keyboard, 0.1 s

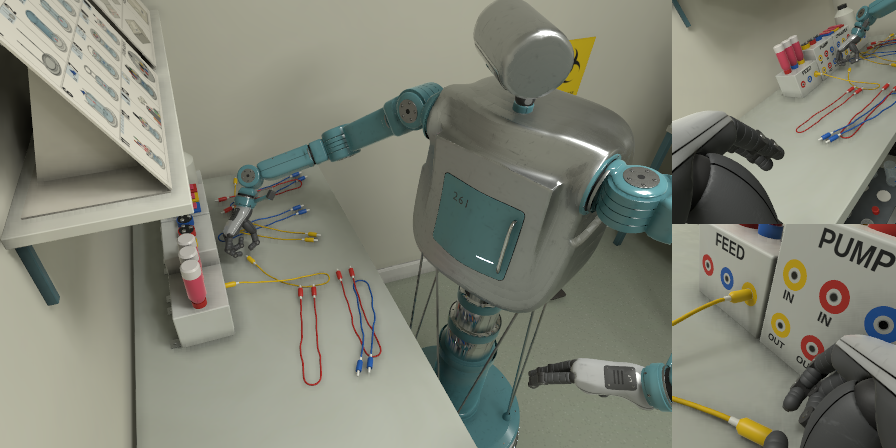R -260 955 1017, 29 90 -32, -75 1 -67, 11, tips 17 29 106, 17 66 107, 6 43 74. L 391 727 452, -9 92 37, 98 15 -15, 96, tips 15 12 123, 21 -106 124, 4 -106 125. Base. Camera 978, 0 64 77, 100 0 0

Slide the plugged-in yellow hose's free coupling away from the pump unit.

R> d5 f6 s4
